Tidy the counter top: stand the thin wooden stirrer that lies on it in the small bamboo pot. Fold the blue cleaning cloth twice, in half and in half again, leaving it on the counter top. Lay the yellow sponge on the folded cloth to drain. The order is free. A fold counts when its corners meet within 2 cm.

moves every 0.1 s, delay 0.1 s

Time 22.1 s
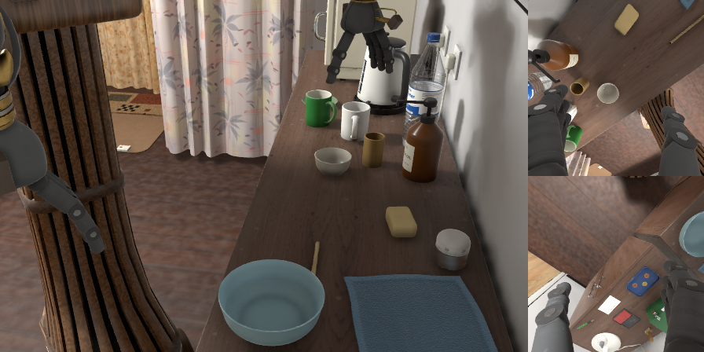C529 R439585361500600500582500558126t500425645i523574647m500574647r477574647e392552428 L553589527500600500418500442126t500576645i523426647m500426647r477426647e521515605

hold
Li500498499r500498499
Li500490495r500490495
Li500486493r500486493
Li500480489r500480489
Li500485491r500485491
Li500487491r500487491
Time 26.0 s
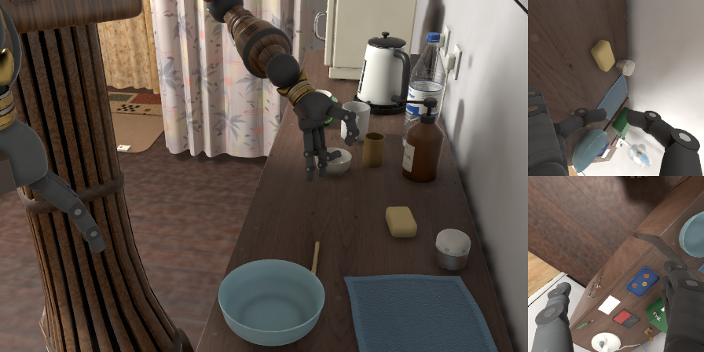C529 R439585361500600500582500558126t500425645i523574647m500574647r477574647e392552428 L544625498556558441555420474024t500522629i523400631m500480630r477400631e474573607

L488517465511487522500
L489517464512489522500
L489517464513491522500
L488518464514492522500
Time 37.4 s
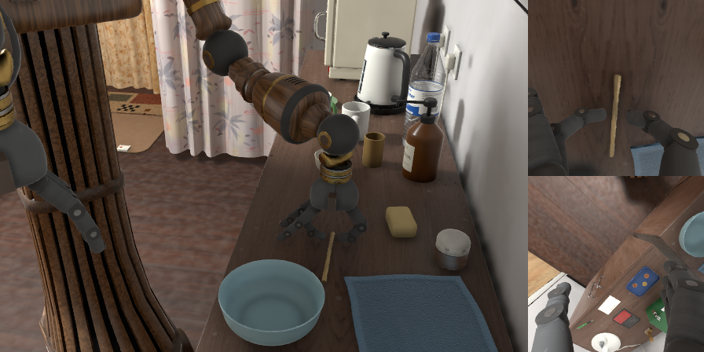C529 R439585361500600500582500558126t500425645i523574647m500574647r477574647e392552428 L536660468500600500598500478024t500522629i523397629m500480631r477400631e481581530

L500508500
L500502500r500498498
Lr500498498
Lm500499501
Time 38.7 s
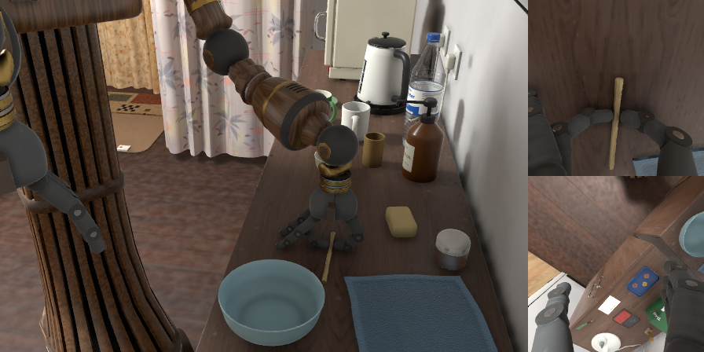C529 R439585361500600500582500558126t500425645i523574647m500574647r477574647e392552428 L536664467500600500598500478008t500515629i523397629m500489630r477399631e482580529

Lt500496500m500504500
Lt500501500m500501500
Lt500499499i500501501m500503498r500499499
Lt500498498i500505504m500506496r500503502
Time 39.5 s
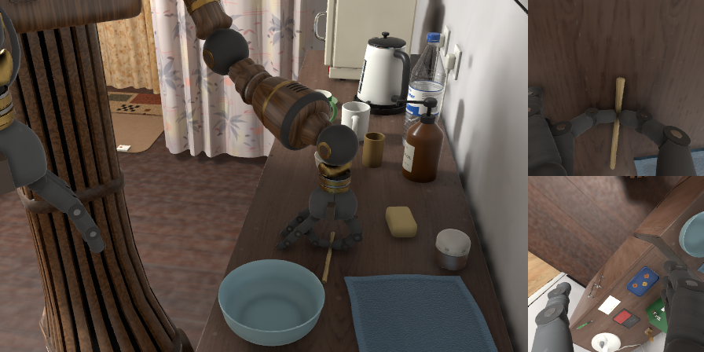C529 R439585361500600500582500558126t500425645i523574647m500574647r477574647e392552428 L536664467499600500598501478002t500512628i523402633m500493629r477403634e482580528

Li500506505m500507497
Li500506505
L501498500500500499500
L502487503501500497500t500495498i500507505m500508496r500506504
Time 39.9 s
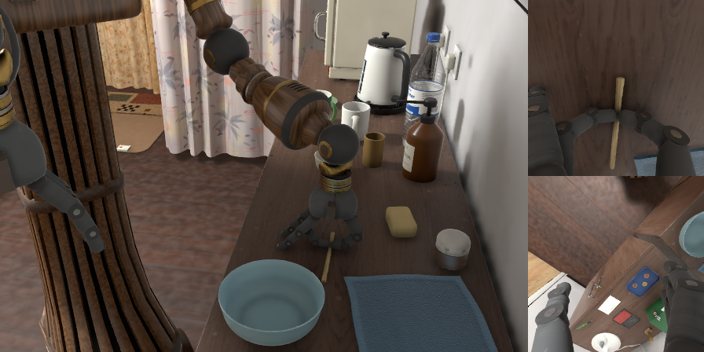C529 R439585361500600500582500558126t500425645i523574647m500574647r477574647e392552428 L535663467498600500598502478001t500512628i523405635m500493630r477406636e482579528

L505475508502500496500
L509466517504500494500
L513462526506500493500
L515464533509500491500
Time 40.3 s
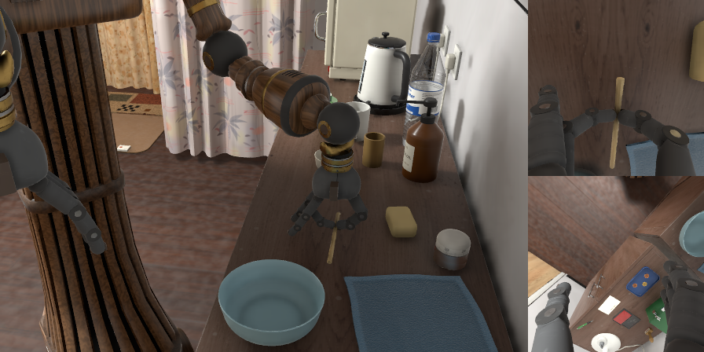C529 R440586361500600500582500558126t500425645i523574647m500574647r477574647e392552428 L539652472505600505597496478001t500511629i523413641m500493631r477416643e481582534

L517469536511500490500
L517475539513500489500
L517478541514500489500
L516481541515500489500
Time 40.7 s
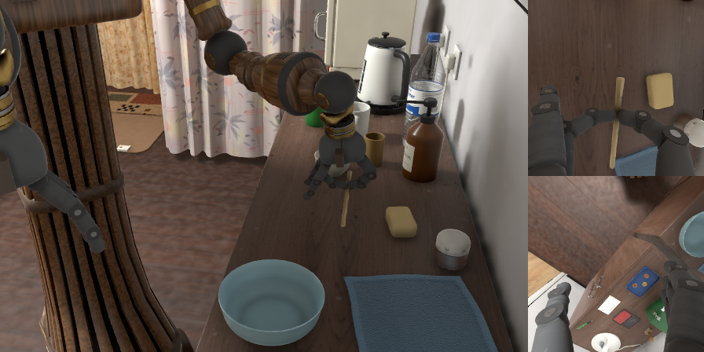C529 R439585361500600500582500558126t500425645i523574647m500574647r477574647e392552428 L547639489520596521596485476001t500511629i523413642m500493631r477416643e481584543

L516483541515500488500
L514484541515500489500
L514484541515501489500
L514484542515501489500
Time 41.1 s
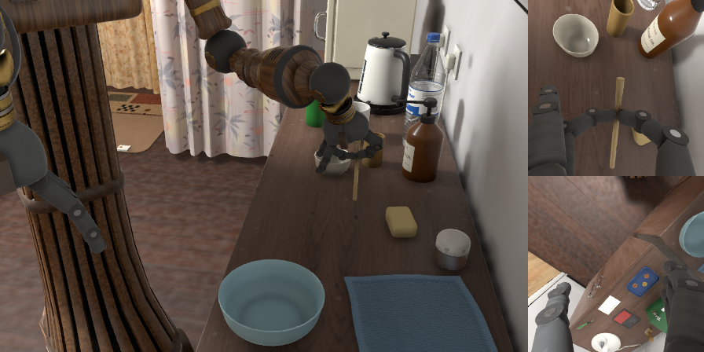C529 R439585361500600500582500558126t500425645i523574647m500574647r477574647e392552428 L554631508536584541592475471001t500511629i523413642m500493631r477416643e480586551

L513485542515501489500
L513485541516501490500
L512485540516501490500
L512484540516501490500
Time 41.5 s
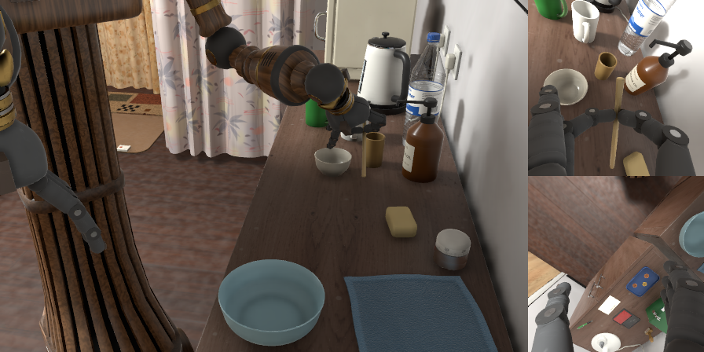C529 R439585361500600500582500558126t500425645i523574647m500574647r477574647e392552428 L560623527549565558587469462001t500511629i523413642m500493631r477416643e479586560

L511485540516501491500
L511485540516502492500
L511485539517502493500
L510485538517502493500
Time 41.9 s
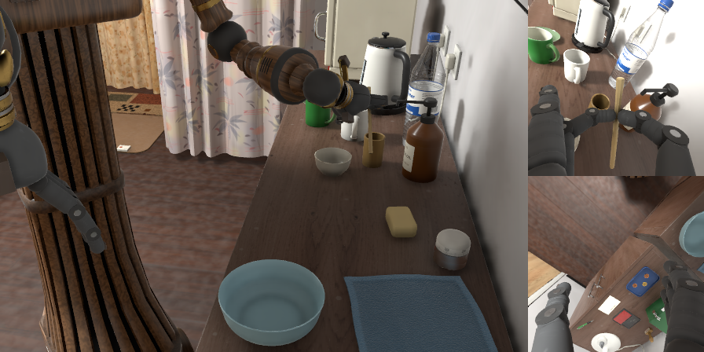C529 R439586361500600500582500558126t500425645i523574647m500574647r477574647e392552428 L565616545558542570582468452001t500511629i523413642m500493631r477416643e479585571

L510485537517502493500
L508487534516502495500
L507489530514501496500
L506492523511501496500
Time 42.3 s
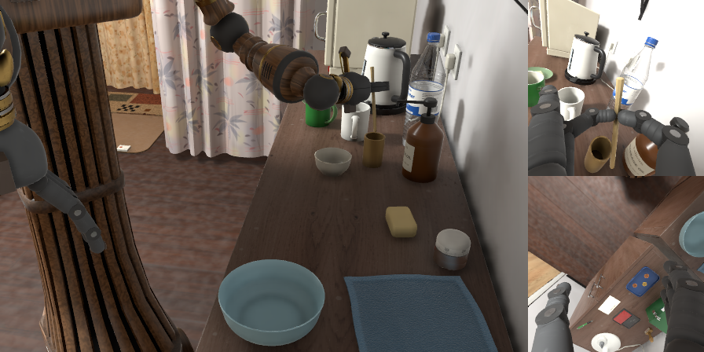C529 R439585361500600500582500558126t500425645i523574647m500574647r477574647e392552428 L569610561563519576578475442001t500511629i523413642m500493631r477416643e480582582

L504494515508501498500
L501496508504500499500
hold
L500500500
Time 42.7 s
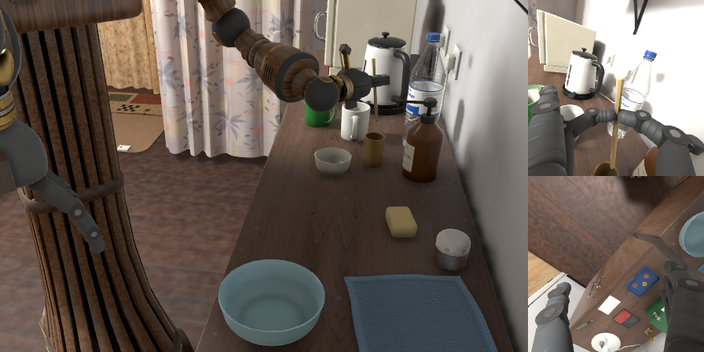C529 R439585361500600500582500558126t500425645i523574647m500574647r477574647e392552428 L571607567564509577576478439001t500511629i523413642m500493631r477416643e481580587

L500500500
L500501500
L501509500500500501500
L502519500500501503500
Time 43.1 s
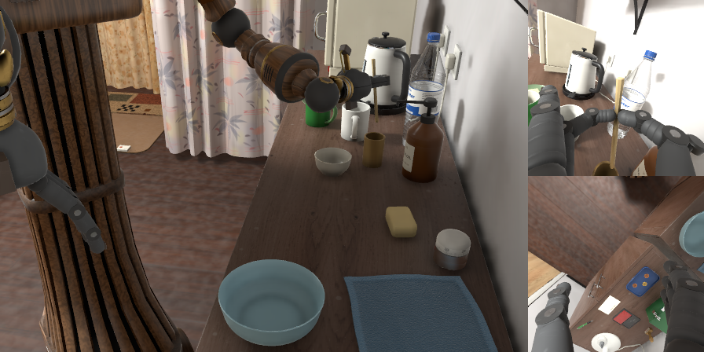C529 R439585361500600500582500558126t500425645i523574647m500574647r477574647e392552428 L571608567564510577576478439001t500511629i523413642m500493631r477416643e481580586

L501526499
L501530499500500502500
L501530499
L501526498
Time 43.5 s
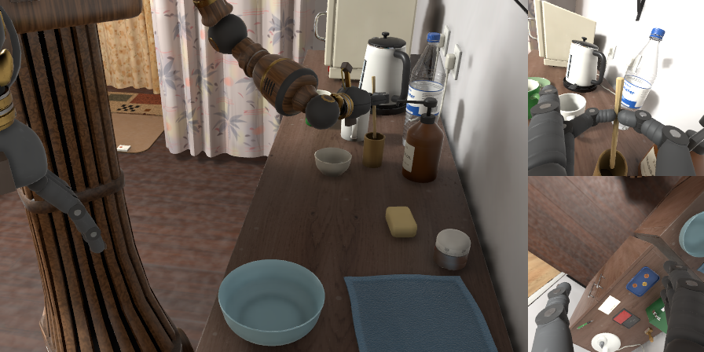C529 R439585361500600500582500558126t500425645i523574647m500574647r477574647e392552428 L572620567563511577577481439001t500511629i523413642m500493631r477416643e479583581

L500525498m500509494r500495497
L500524498
L500522498
L500518499t500497498i500498499m500507496r500499499
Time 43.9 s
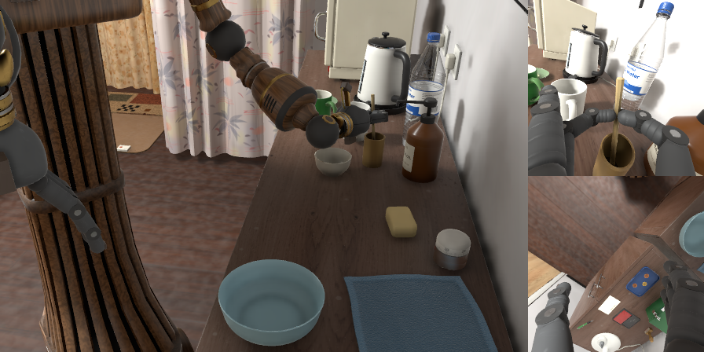C529 R439585361500600500582500558126t500425645i523574647m500574647r477574647e392552428 L572631566563511577577481439001t500511629i523413642m500493631r477413641e478585573

L501510499t500499500i500499500m500502499r500502501
L500504500t500501500m500499500
L500501500t500502500i500501500m500498500r500502501
Lt500504500m500496500r500501501
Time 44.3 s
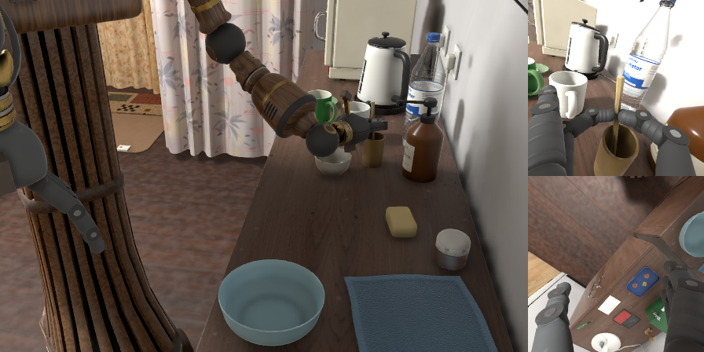C529 R439586361500600500582500558126t500425645i523574647m500574647r477574647e392552428 L572635565563512576577481439002t500512629i523414642m500492631r477414642e479586569

Lt500508500i500495496m500491500r500496498
Li500487491m500490500r500489493
Li500487491r500492495
Lt500503500i500484488r500489491
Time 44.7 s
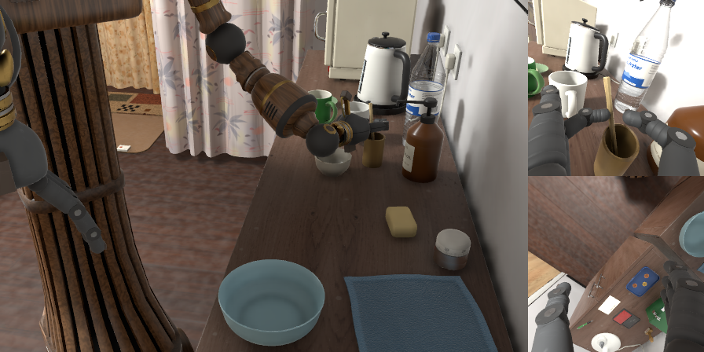C529 R439586361500600500582500558126t500425645i523574647m500574647r477574647e392552428 L572635565563512576577481439017t500519629i523412640m500483631r477409639e479586569

Lt500502501i500492494m500498501r500496497
Lt500510508i500499499m500491508r500502501
Lt500527517i500510507m500473516r500512508
Lt500543516i500519511m500458515r500517510
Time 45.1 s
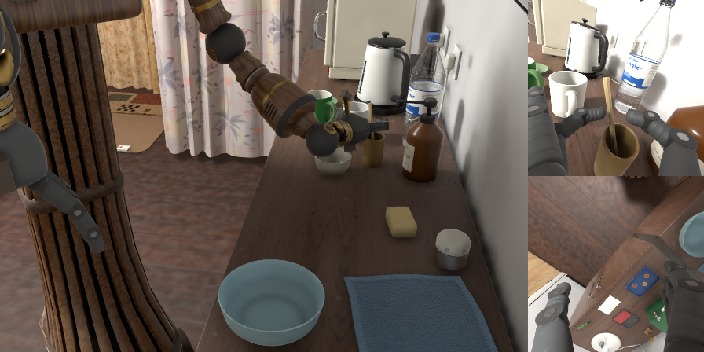C529 R439585361500600500582500558126t500425645i523574647m500574647r477574647e392552428 L572635566563512576577481439030t500524633i523404635m500476636r477405636e479586569

Lt500546508i500520510m500455507r500518509
Lt500530502r500513506
Lt500517498
Lt500508498m500495499
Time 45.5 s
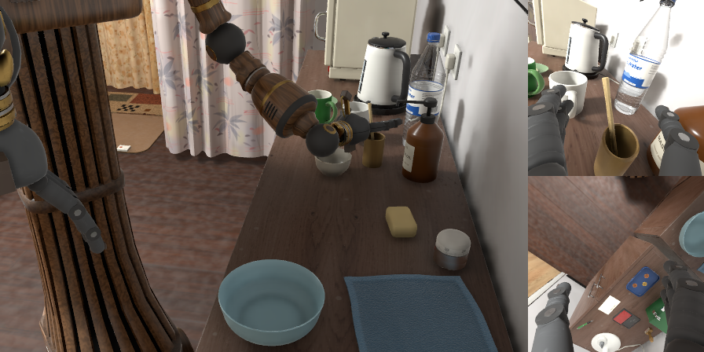C529 R439585361500600500582500558126t500425645i523574647m500574647r477574647e392552428 L572635566563512576577481439123t500570647i523425646m500429647r477424646e479586569

hold
L497498497t500501499i500502500m500501500r500502500
L490493487r500502500
L483488476
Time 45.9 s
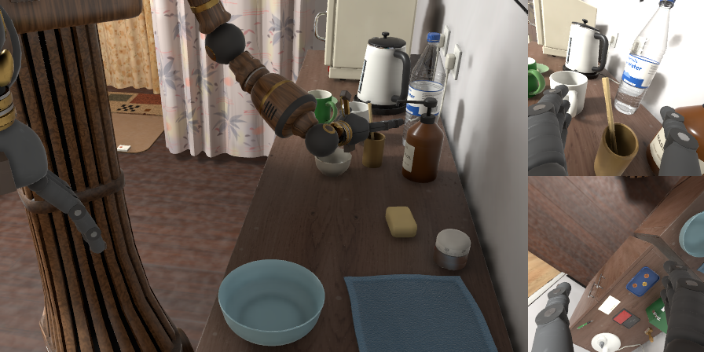C529 R440585361500600500582500558126t500425645i523574647m500574647r477574647e392552428 L571635564563512576577481439126t500574645i523427646m500427647r477427647e478586569

L481481467498500499500
L485476462495500499500t500494500i500506500m500505500r500506500
L492472460492500499500t500488500i500513500m500512500r500512500
L499470459490499499500t500489500i500512500r500512500
